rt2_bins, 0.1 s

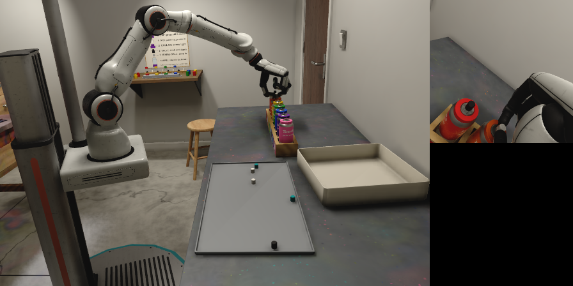R 810 160 134, 9 -2 -100, 96 -27 9, 1, tips 24 50 154, 26 80 156, 9 64 89, -15 61 79, -31 59 72. Base. Camera 142 -1244 517, 23 90 -36, 96 -27 -6

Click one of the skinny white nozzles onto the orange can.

0 128 128 129 128 128 128 249 128 126 128 128 128 128 128 128 128 128 128 128 128 128 128 128 128 128
